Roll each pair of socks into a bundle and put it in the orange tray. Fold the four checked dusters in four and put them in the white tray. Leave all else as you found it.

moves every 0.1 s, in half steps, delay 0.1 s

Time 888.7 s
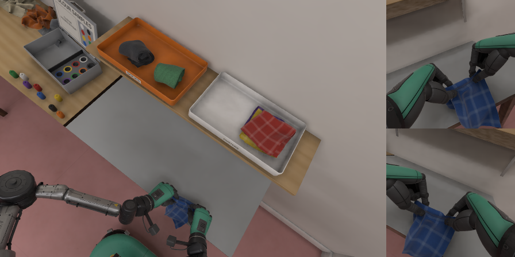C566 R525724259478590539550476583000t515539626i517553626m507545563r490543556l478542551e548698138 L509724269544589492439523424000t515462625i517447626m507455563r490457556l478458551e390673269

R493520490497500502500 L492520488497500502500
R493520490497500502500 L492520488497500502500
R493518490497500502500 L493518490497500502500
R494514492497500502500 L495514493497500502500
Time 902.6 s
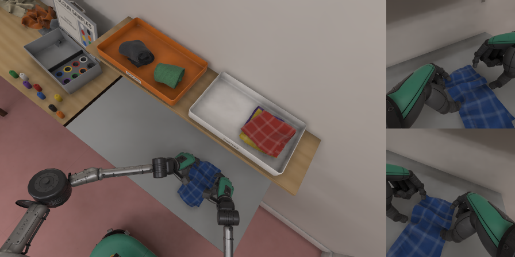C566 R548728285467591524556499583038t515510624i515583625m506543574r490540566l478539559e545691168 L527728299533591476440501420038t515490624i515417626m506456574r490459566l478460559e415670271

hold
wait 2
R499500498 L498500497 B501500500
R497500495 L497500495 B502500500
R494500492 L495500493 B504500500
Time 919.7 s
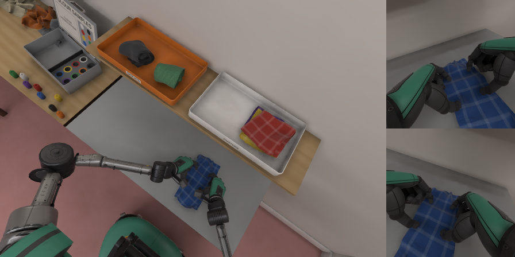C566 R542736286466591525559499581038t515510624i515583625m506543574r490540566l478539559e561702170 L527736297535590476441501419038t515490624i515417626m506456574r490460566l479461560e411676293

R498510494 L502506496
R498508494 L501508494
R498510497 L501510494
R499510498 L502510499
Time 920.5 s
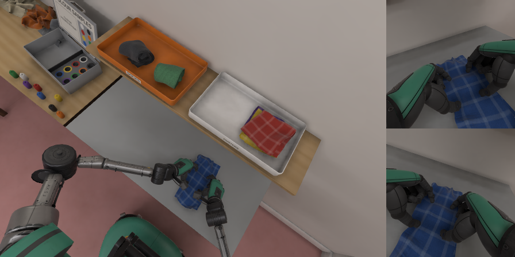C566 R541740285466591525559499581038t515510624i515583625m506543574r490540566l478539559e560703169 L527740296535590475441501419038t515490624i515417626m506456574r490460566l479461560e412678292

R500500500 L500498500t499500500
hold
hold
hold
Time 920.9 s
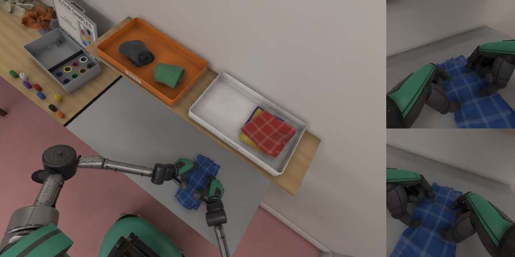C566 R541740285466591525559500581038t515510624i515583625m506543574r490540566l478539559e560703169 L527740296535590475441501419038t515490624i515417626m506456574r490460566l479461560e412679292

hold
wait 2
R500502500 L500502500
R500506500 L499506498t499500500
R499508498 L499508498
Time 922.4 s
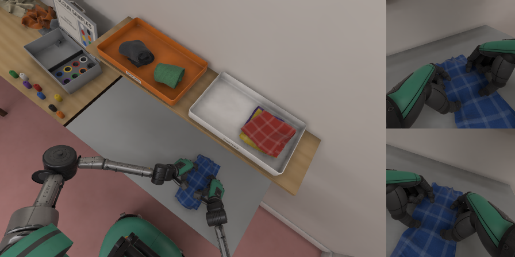C566 R541740285466591525559500581038t515511625i515583625m506543574r490540566l478539559e560703169 L527740296535591475441500419038t515489624i515417625m506456574r490460566l479461560e413679292

R500510500495502503500
L498508501499502503500
R500510500497500502500t501500500i500500501 Lt498500500i500499501
Rt501501500 Li500500501
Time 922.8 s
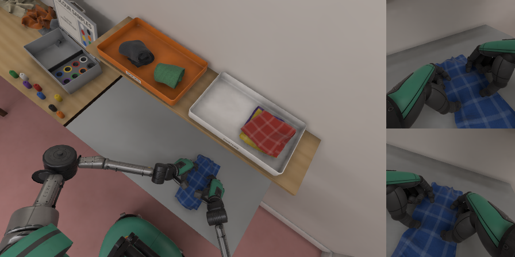C566 R541740285465591524559502581039t514509624i515583625m506543574r490540566l478539559e560703170 L527740296534591474441499419038t515490624i515416625m506456574r490460566l479461560e413679292

L500510500
hold
Rt501504500i500498499
Rt501509500i500492499m500500498r500501498l501500498
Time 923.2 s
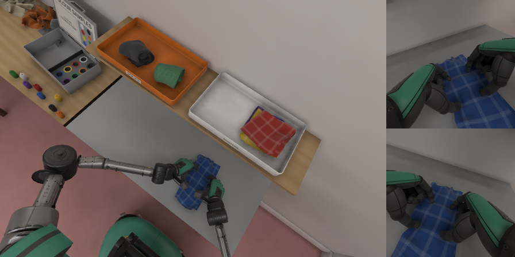C566 R541740285465590524559502581038t515510624i515583626m506543574r490540566l478539559e560703170 L527740296534591475441500420038t515490624i515417625m506456574r490460566l479461560e413679292

Rt501515499i501486499m500500497r500500497
R497510499t500510499i500489499m500500497l501500497
Rt500513498i500486498m500500497r500500497 Lt500496500i500504500
R499510498t501520495i501479495m500500497r500500497l500500498 Li500505500
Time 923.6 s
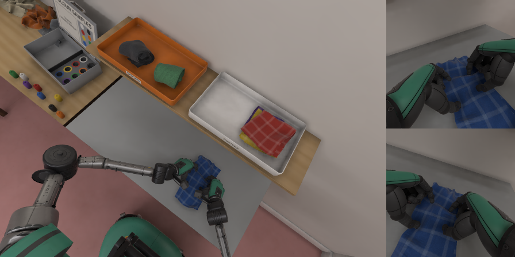C566 R541740285465590524559502581020t516523623i516572625m506543571r490540563l479539557e560703170 L527740296534591475441500420038t515490624i515417625m506456574r490460566l479461560e413679292

R499510498t502524493i502476493m500500497r500500497l500500498 Lt500495500
Rt502520494i503481494m500500497r500500497l500500498 Lt500496500i500505500
R500504500t501514496i502487496m500500497l500501498 L497508499t500496500i500505500
R500506500t501514495m500500497r500501497l500501498 Lt499496500
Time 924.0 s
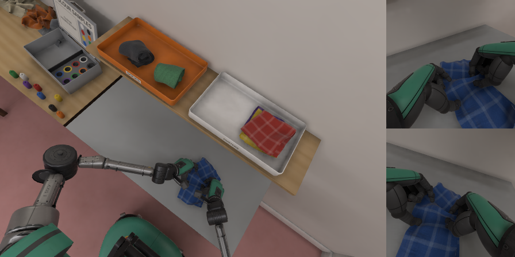C566 R541741285464590523559503581000t517539620i517555621m506543568r491540560l479539555e560703170 L527740296534591475441500420034t516487624i515419626m506456574r490460566l479461560e413679292

R500508500t501515494i501485494m500500497l500501498 L499510498t499496500i500505500
R500510500t501517493i502484493m500501498r499501498l500501498 Lt499496500i500505500
Rt502518493i503483493m500501498r499501499 Lt499496500
Rl500501499 Lt499496500i499505500
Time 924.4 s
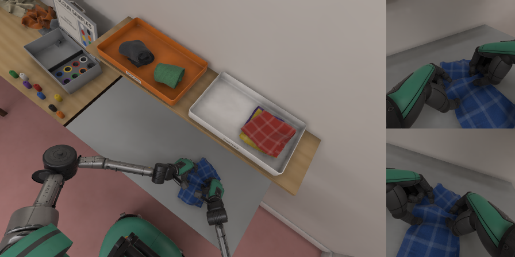C566 R541741285464590523559503581000t516540621i517555622m506544564r490541557l478541552e560703170 L527740296534591475441500420028t516483624i515423626m506456574r490460566l479461560e413679292

Rt502519493i503482493m500501499r500502499 Lt499496500i499505500
Ri503482492 Lt499496500i500506500
Rt502520492i503481492 L498512501t499496500i500507500
R500512500t502521491 Lt499495500i500507500
Ri504480491 Li500508500
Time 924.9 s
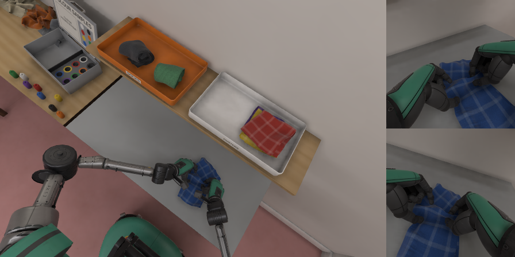C566 R541741285464590523559503581000t516540622i517555623m506545563r490543556l478542551e560703170 L527740296534591475440500420023t516479625i515425626m506456574r490460566l479461560e413679292

Lt499495500i500508499
R500510500 L497510499t499495500i500509499
Lt499495499i500508499
Lt499495500i500506500
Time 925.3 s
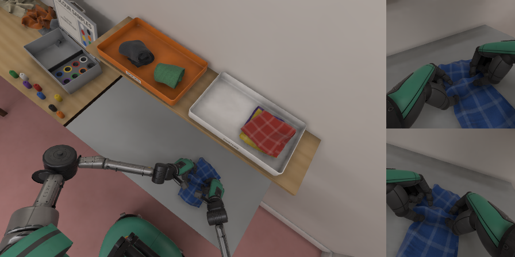C566 R541741285464590523559503581000t516540622i517554623m506545563r490543556l478542551e560703170 L527740296534591475440500420016t516475625i516431626m506456574r490460566l479461560e413679292

L500510500t499495500i500505500
Lt499496500i500506500
Lt499495500i501507500
Lt499494500i501507500
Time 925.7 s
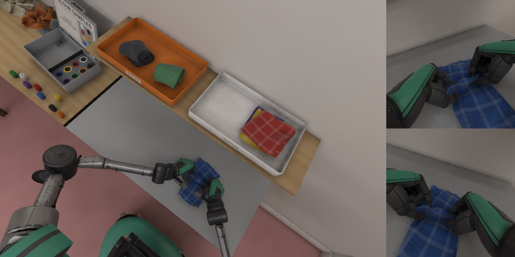C566 R541741285464590523559503581000t516540622i517554623m506545563r490543556l478542551e560703170 L527740296534591474440499420008t516470625i516438626m506456574r490460566l479461560e413679292

Li501507500
Lt498494499i500508499
Lt498493499i501509498
Lt498495499i501508497
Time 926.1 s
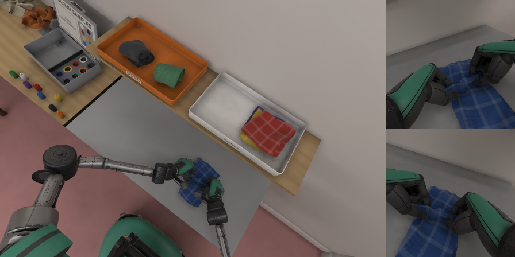C566 R541741285464590523559503581000t516540622i517554623m506545563r490543556l478542551e560703170 L527740296534591474440499420000t517466625i516445627m506456574r490460566l479461560e413679292

L499510503t499489496i502511496m500500499l500500499
R500512500 Lt500479492i504521491m500500497r500500497l500500497
Lt501470487i506530485l501500497
Lm500500497r500500497
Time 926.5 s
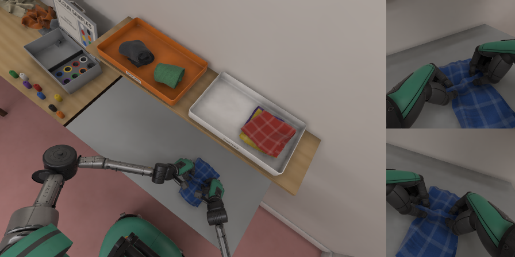C566 R541741285464590523559503581000t516540622i517554623m506545563r490543556l478542551e560703170 L527740296533591474440499420000t517464625i517449625m506456573r490460565l478461559e413678292

Lm500500497r500500497l501499497
R500510500 Lt501469486m500500497
Li506529484m500500497r500500497
Lm500500497r500499497l500500498
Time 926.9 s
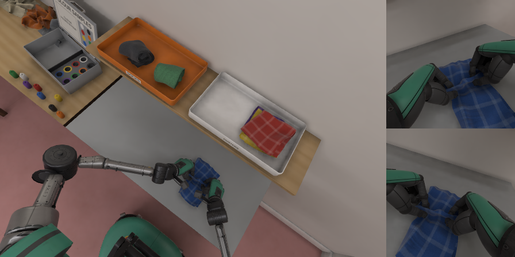C566 R541741285464590523559503581000t516540622i517554623m506545563r490543556l478542551e560703170 L527740296533591474440499420000t517464625i517450625m506456569r490460561l479460555e413678292

Lm500500497l500500498
L498510501m500500497r500499498l500499498
Lr500499498l500499498
R500512500 Lm500499498
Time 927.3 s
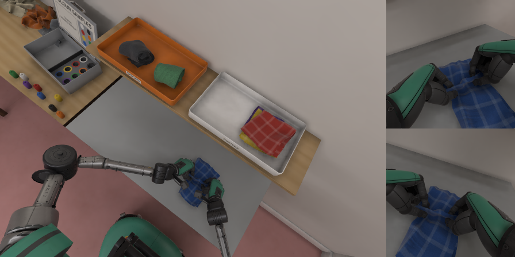C566 R541741285464590523559503581000t516540622i517554623m506545563r490543556l478542551e560703170 L527740296533591474440499420000t517464625i517449625m506456564r490459557l479459552e413678292

Lr500499499l500499499
Lr499499499
R500510500
Lr499498499
hold
Lr500499500
R500512500
hold
R500510500t502522491
hold
hold
Ri504479490
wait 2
R500492500502498496500t502522490 L498492501502500499500
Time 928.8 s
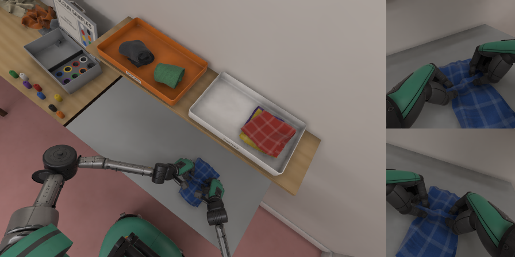C566 R541741285464590523559503581000t516540622i517555623m506545563r490543556l478542551e560703170 L527740296533591474440499420000t517464625i517449625m506455563r490457556l478458551e413679292

R500470500505496494500 L497472499505502497500
R497442499510494493500 L498446497508504494500
R495424496512492492500 L495428493510506493500
R491420494509492492500 L491422494511506495500
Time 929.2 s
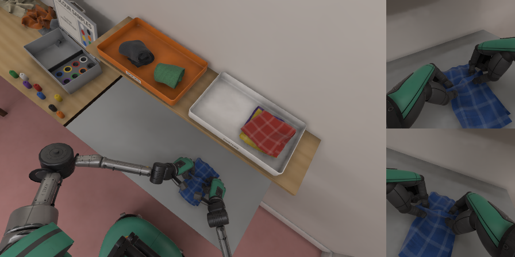C566 R541732285467591527556496582000t516540622i517555624m506545563r490543556l478542551e561702169 L527732295536591477439504421000t517464625i517449625m506455563r490457556l478458551e411677293

R491422494509494492500 L491424494511506495500e478466508
R489424495509494492500 L489424495511506495500
R488424494509494492500 L487424492511506495500
R484422491507494493500e517480507 L484424491508506494500
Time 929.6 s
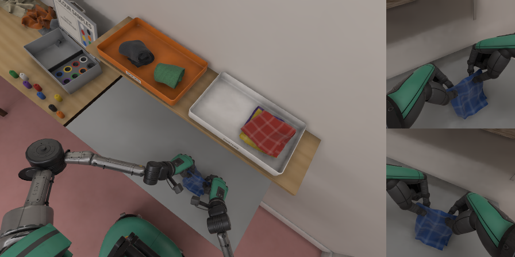C566 R539715284472591531552487585000t516540622i517555624m506545563r490543556l478542551e565698169 L525715294539591483436513424000t517464625i517449625m506455563r490457556l478458551e406670294

R482424491508496494500e516480513 L483424493508506494500
R483424493508496494500 L483424493508504494500
R484424494507496495500 L484426494508504497500
R484422499504498495500 L486424497506504498500
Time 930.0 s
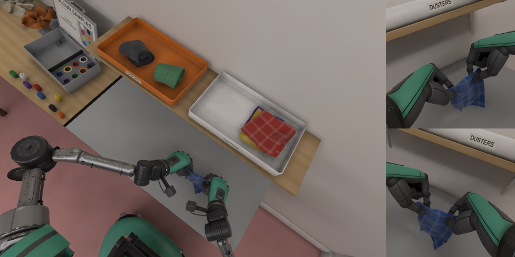C566 R536699282476590536548479585000t516540622i517555624m506545563r490543556l478542551e568695171 L521699293542590488434521428000t517464625i517449625m506455563r490457556l478458551e400665294

R487424502501498497500 L488424501e490464502
R489424505 L491424504e492462503
R489422505502498499500 L490424507
R490422507 L492422506503502501500
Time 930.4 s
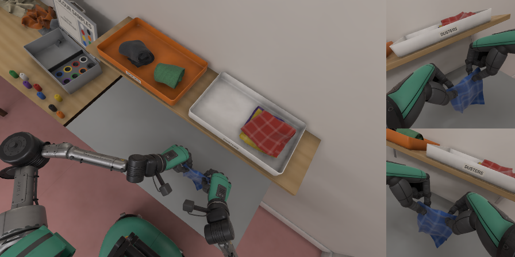C566 R533682283477590537547477585000t516540622i517555624m506545563r490543556l478542551e569690179 L519682293542590489434523429000t517464625i517449625m506455563r490457556l478458551e398657295

R492424506 L492424506
R492436506499500498500 L492436506
R492450503 L493452505
R497472502 L497472502
